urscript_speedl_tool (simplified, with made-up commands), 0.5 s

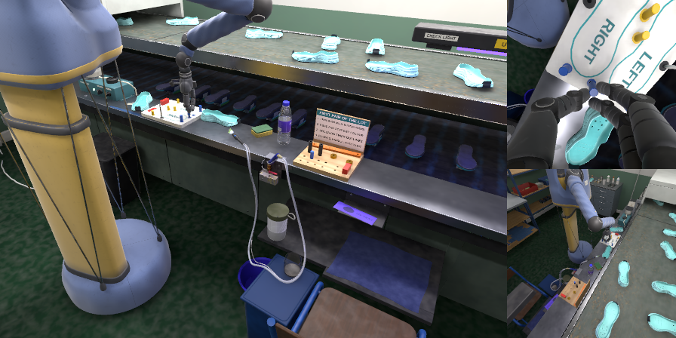R -337 734 1699, 0 100 9, 4 -9 100, 2, tips 0 -13 176, 15 17 178, -15 6 176. Base. Camera 1562, 0 55 83, 100 -1 0

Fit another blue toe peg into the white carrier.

speedl(in_tool([-0.001, 0.000, 0.005, 0.00, 0.00, 0.00]), a=5)
rq_move(255)
set_thumb([0.000, 0.000, 0.000])
set_index([0.000, 0.000, 0.000])
set_middle([0.000, 0.000, 0.000])
set_base([0.000, 0.000, 0.000])
